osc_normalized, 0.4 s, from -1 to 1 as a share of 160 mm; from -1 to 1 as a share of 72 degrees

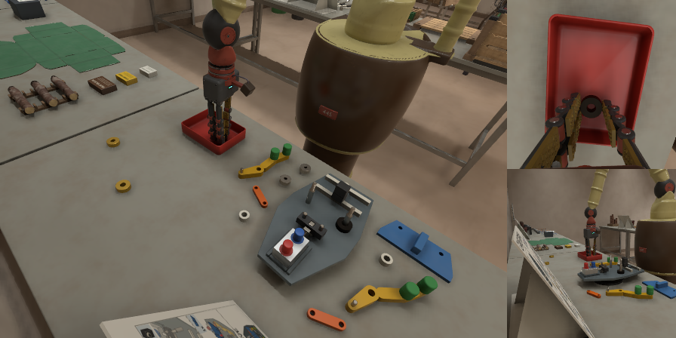R 463 -203 30, 0 0 -100, -99 -13 0, 31. Base. Camera 927 226 504, -60 -39 -70, -61 79 8

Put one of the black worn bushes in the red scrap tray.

[0.005, -0.002, -0.003, -0.002, 0.003, 0.000, 0.38, 0.000, 0.000, 0.000]
